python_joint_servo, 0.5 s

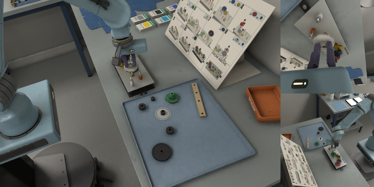R joints 24 25 22 109 -27 56 -82, 521 -62 93, 1 0 -100, -94 33 -1, 18. Torso joints 405. Base. Camera 396 -674 589, 16 67 -73, 92 -36 -12
arm.servo_j([0.424, 0.432, 0.379, 1.896, -0.472, 0.983, -1.431])
arm.gripper.move(0.018)
torso.move(0.405)
base.move(0.000, 0.000, 0.000)

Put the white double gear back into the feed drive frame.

arm.servo_j([0.446, 0.445, 0.409, 1.910, -0.492, 0.960, -1.399])
arm.gripper.move(0.010)
